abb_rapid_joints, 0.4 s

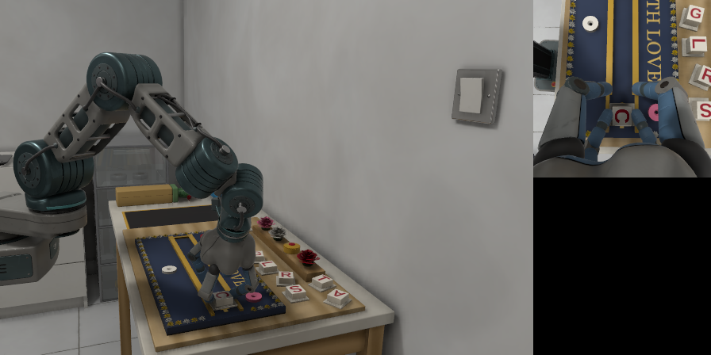R joints 36 13 42 95 -40 61 26, 495 -252 66, -2 49 -87, 73 -59 -34, 52, tips 0 -35 157, 36 0 157, 0 36 157, -36 0 158. Torso joints 561. Camera 271 -1071 484, 35 91 -22, 93 -36 3
MoveAbsJ [36.3,12.9,41.6,94.9,-39.5,61.3,25.5], vmax, fine, tool0;
g_MoveTo 52.0;
Set_thumb [0.0,-35.4,157.2];
Set_index [35.6,0.0,157.3];
Set_middle [0.0,35.6,157.2];
Set_ring [-36.0,0.0,157.8];
Set_torso [561.5];

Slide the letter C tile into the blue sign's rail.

MoveAbsJ [36.2,13.2,40.6,94.8,-41.0,62.2,26.9], vmax, fine, tool0;
g_MoveTo 37.5;
Set_thumb [0.0,-35.5,157.2];
Set_index [35.2,0.0,157.5];
Set_middle [0.0,29.8,155.6];
Set_ring [-30.3,0.0,155.8];
